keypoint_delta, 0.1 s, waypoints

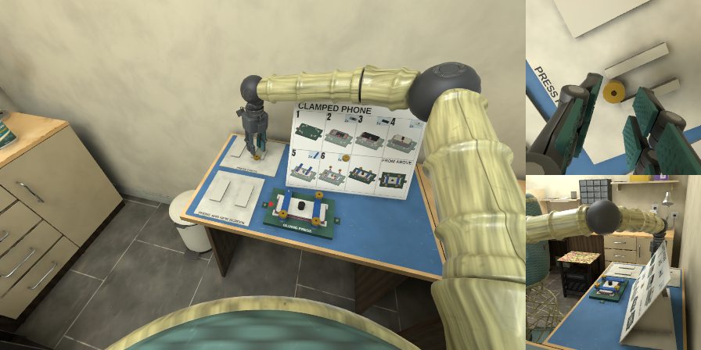R -27 550 691, 1 100 0, 84 0 54, 33. Base. Head 0 46. Camera 622, 0 72 70, 100 0 0

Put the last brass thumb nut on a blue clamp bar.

R500506500499500500500500499 B500500500 E503500
